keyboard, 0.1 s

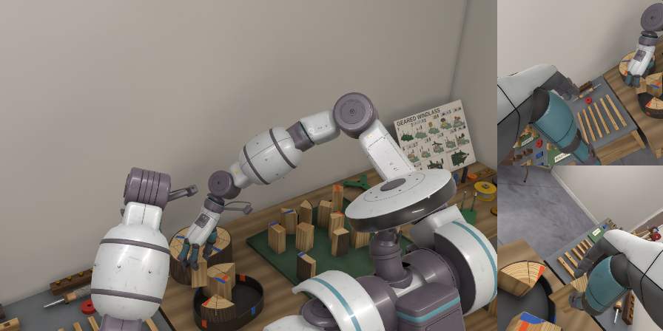R -166 1157 1347, -12 99 3, -64 -5 -77, 29, tips 22 32 153, 30 79 154, 5 84 154. L -253 852 1063, 0 100 0, 52 0 -85, 119, tips 21 14 152, 30 -130 154, 6 -130 154. Base. Camera 1368, -1 52 86, 100 1 0

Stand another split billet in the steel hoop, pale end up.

R> a1 f2 s1 i1 x15
